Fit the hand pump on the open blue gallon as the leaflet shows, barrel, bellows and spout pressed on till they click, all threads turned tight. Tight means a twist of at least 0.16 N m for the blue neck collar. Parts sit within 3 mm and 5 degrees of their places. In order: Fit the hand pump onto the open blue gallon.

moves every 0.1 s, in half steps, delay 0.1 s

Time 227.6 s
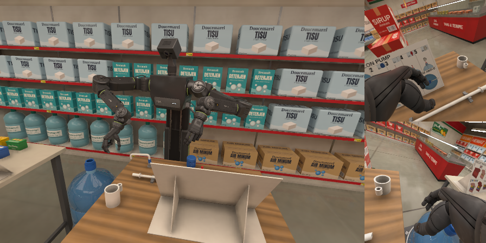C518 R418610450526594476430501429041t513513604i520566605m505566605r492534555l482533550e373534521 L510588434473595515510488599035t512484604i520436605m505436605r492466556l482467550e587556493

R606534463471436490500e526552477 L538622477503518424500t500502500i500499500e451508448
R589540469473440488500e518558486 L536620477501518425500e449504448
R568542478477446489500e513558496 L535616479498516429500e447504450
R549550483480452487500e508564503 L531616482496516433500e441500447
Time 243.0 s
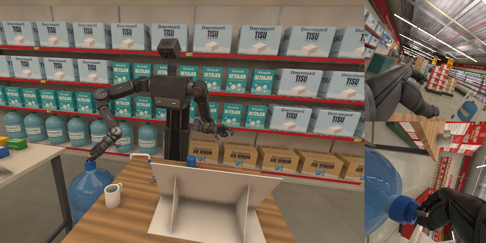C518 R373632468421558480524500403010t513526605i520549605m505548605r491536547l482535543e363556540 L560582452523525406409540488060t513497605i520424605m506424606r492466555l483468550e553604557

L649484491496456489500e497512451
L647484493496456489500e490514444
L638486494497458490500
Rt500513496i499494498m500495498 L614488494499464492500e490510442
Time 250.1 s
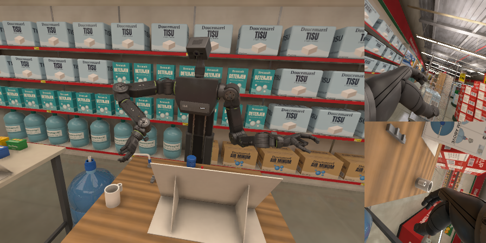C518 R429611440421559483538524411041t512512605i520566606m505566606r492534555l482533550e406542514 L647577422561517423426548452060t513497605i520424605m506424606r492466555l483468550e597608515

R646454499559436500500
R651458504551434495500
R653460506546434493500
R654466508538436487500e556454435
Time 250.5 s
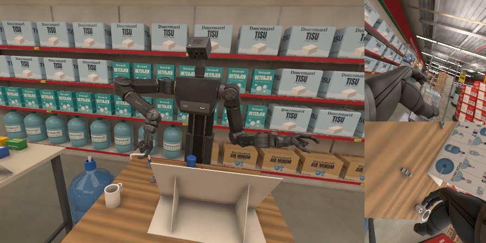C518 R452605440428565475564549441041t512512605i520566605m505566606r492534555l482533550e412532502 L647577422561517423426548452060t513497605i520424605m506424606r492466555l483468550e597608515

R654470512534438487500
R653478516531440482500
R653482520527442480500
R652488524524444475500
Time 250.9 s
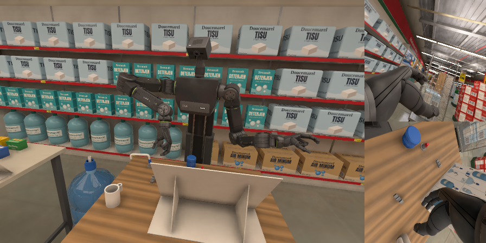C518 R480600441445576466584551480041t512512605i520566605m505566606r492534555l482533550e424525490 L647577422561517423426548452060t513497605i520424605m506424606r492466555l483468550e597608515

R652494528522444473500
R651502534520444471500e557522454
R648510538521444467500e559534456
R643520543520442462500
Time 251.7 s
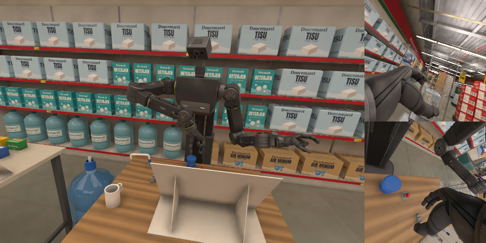C518 R524607453497594466588519543041t512512605i520566605m505566606r492534555l482533550e439536479 L647577422561517423426547452060t513497605i520424605m506424606r492466555l483468550e597607515

R538574556505458464500
R518560545501470476500
R505544533500480484500
hold
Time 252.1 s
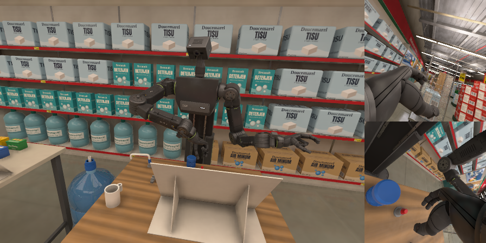C518 R532618461521593471578502562041t512512605i520566605m505566606r492534555l482533550e440553481 L647577422561517423426548452060t513497605i520424605m506424606r492466555l483468550e597607515

R501512510
hold
hold
hold
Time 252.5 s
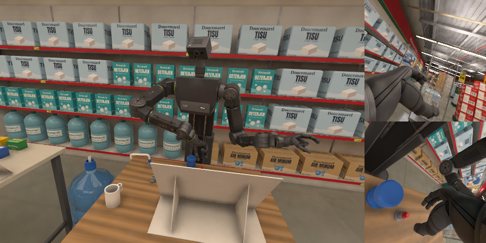C518 R532620463524593471576500565041t512512605i520566605m505566606r492534555l482533550e439557482 L647577422561517423426548452060t513497605i520424605m506424606r492466555l483468550e597607515

R500518502t500503500i500497500m500496500
R504538501t500505500i500494500m500494500e512520500
R504552501t500506500m500494500e516528500
R506554501t500505500i500494500m500494500
R506550501t500505500i500494500m500494500
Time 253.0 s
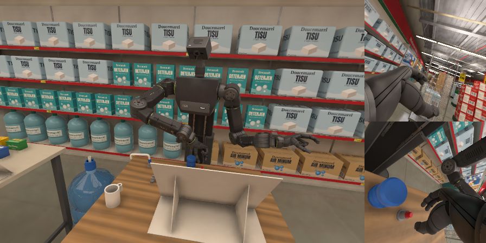C518 R533625462524593472576500565032t512516605i520561606m505561606r492534555l482533550e441559483 L647577422561517423426548452060t513497605i520424605m506424606r492466555l483468550e597608515

R504546501t500505500i500494500m500494500
R504536501t500505500i500494500m500493500
R502526500t500506500i500494500m500494500
R502516502t500505500i500494500m500493500
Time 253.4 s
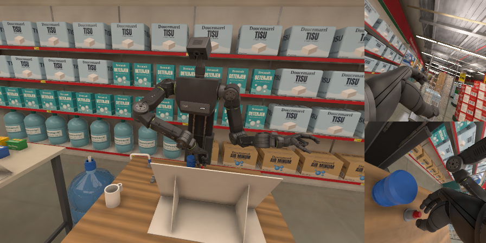C518 R533633462524593472576500565019t512522605i520554606m505553606r492534555l482533550e443564483 L647577422561517423426548452060t513497605i520424605m506424606r492466555l483468550e597608515

Rt500506499i500494499m500493499
Rt500506499i500494499m500493499
Rt500502500i499494500m500494499
Rt501504499i499498500m500498499
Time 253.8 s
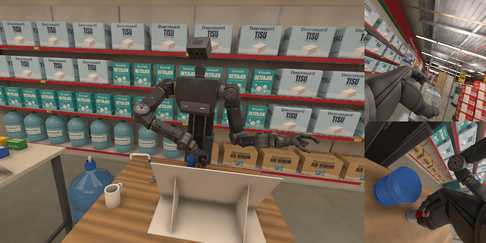C518 R534635462524593471576500565008t512527605i521548605m505546606r492534555l482533550e444566484 L647577422561517423426548452060t513497605i520424605m506424606r492466555l483468550e597608515

Rt501509497i498497498m500497497r500500499l500500499
Rt502514495i499496497m500495496r500500497l501500498
R498498502
R500486502t501512496i499493497m500494497l501500498
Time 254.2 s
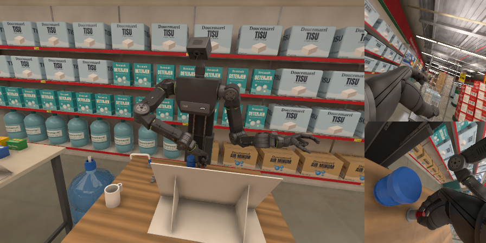C518 R534635462524593471576500565006t513528604i520548605m505546605r492534554l482533549e444566484 L647577422561517423426548452060t513497605i520424605m506424606r492466555l483468550e597608515

R500472502r500500498l500500498
R500454502r500500498l500500498
R498442502i498493498r500500498l500500498e487462490
R500440502e489462490
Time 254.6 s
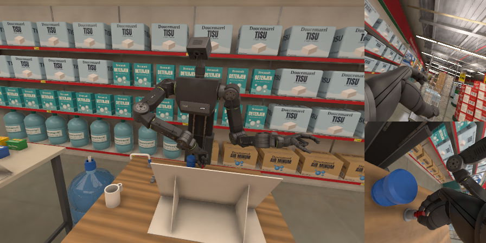C518 R534631462524593471576500565005t513529604i521548605m506546605r492534552l482533546e443564483 L647577422561517423426548452060t513497605i520424605m506424606r492466555l483468550e597608515

R500448502t501511497r500500498l500501498e489466492
R500466502
R499482504
Rr500501498l500501499
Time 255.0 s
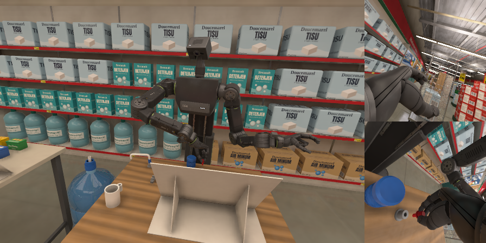C518 R534623462524593471576500565005t513528604i520547605m506545605r492534549l482534544e441558482 L647577422561517423426548452060t513497605i520424605m506424606r492466555l483468550e597608515

hold
hold
R490484499500504500500
R477466495500508500500
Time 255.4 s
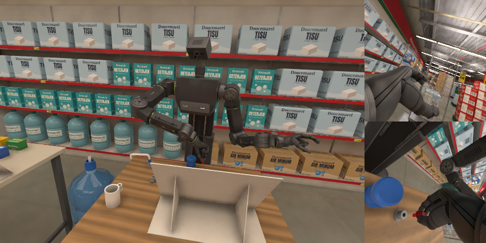C518 R534622462524593471576500565005t513528604i520547606m506546605r492535548l482534543e441558482 L647577422561517423426548452060t513497605i520424605m506424606r492466555l483468550e597608515

R457436488502516500500
R440412483502522498500e438440521
R428390479502528498500
R420382478502530500500
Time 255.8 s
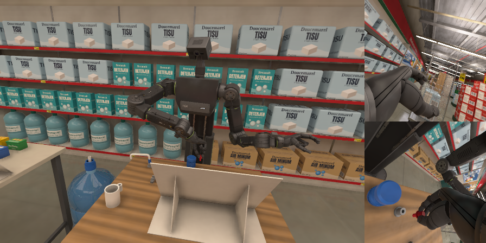C518 R527612459522593470582500558005t513528604i520547606m506546605r492535548l482534543e432549485 L647577422561517423426548452060t513497605i520424605m506424606r492466555l483468550e597608515

R414382477502532500500
R406386478504532501500
R396394481504534499500e427438568
R387404483504534499500
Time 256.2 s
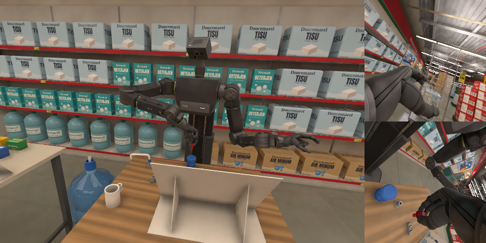C518 R515595456517593468590499544005t513528604i520547606m506545605r492535548l482534543e423541490 L647577422561517423426548452060t513497605i520424605m506424606r492466555l483468550e597608515

R376418488504536501500
R366434490502536500500
R359450496502536500500
R355466499502536498500e446490609
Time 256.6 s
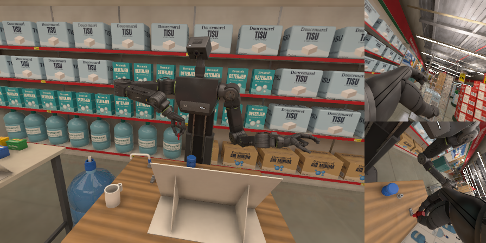C518 R493580453510594466597498524005t513528604i520547606m506545605r492535548l482534543e408533509 L647577422561517423426548452060t513497605i520424605m506424606r492466555l483468550e597607515

R350480502504534501500e454492608
R350490504504534501500
R348496506504532501500
R350498506502532498500
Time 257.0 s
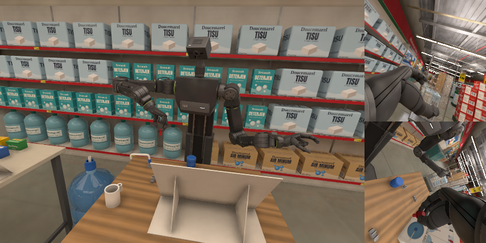C518 R472577453505594467600497507005t513528604i520547605m506545605r492535548l482534543e402532522 L647577422561517423426548452060t513497605i520424605m506424606r492466555l483468550e597608515

R348500506502532500500
R347500508502532500500
R347500508502532500500
R349502508502534500500e494500558
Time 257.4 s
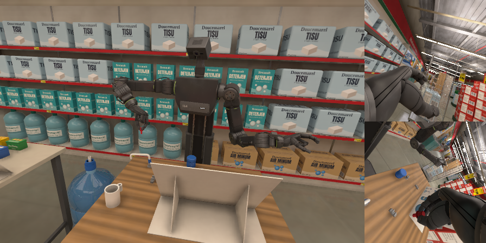C518 R448577454500594467599496489005t513528604i520547605m506545605r492535548l482534543e399534537 L647577422561517423426548452060t513497605i520424605m506424606r492466555l483468550e597608515

R349504508502534500500e495500548
R349510510502534500500e496500538
R351522513502534498500e497504532
R354532517502534498500e500506526
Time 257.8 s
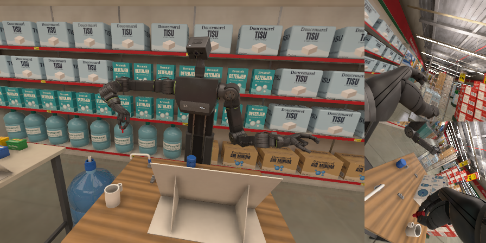C518 R420578455495595469595495469005t513528604i520547605m506545605r492535548l482534543e399534547 L647577422561517423426548452060t513497605i520424605m506424606r492466555l483468550e597608515

R359548522502536498500e501508522
R365560527502536500500
R372576530502536500500
R382588533502536500500m499495498r500501499l500501499
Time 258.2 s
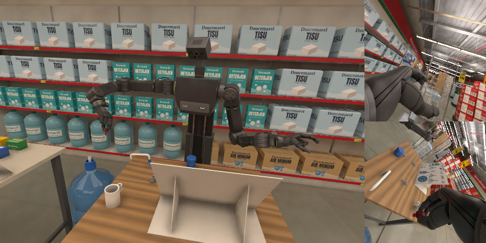C518 R398585458491595471587494451005t513528604i520547605m506545605r492535548l482534543e399536550 L647577422561517423426548452060t513497605i520424605m506424606r492466555l483468550e597608515

R394600537502534500500
R403608540502532500500
R414616538502532500500
R426618534500532502500
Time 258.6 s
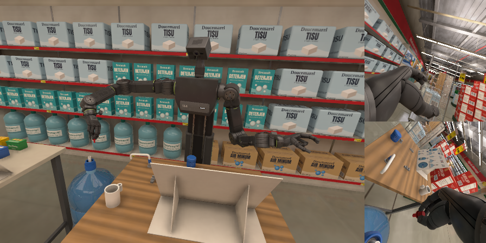C518 R380601463487596474577493436005t512529604i520547606m505545605r492536547l482535542e399540550 L647577422561517423426548452060t513497605i520424605m506424606r492466555l483468550e597608515

R448602527500528502500
R469580518500522502500
R486550510502514502500
hold
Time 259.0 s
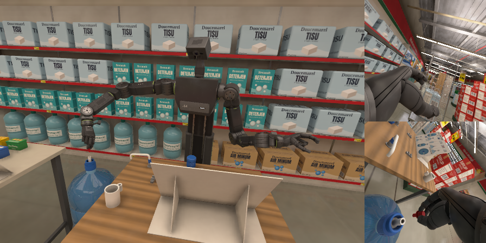C518 R372615467484596476567493427005t512529604i520547606m505545605r492536547l482535542e399544548 L647577422561517423426548452060t513497605i520424605m506424606r492466555l483468550e597608515

hold
hold
hold
hold
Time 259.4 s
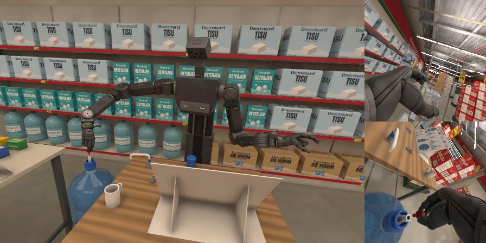C518 R371619467483596477565494424005t512529604i520547606m505545605r492536547l482535542e399545547 L647577422561517423426548452060t513497605i520424605m506424606r492466555l483468550e597608515

R502498502
hold
hold
R504498501
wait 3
R502500502498500502500
R499504504497500506500
R499508504
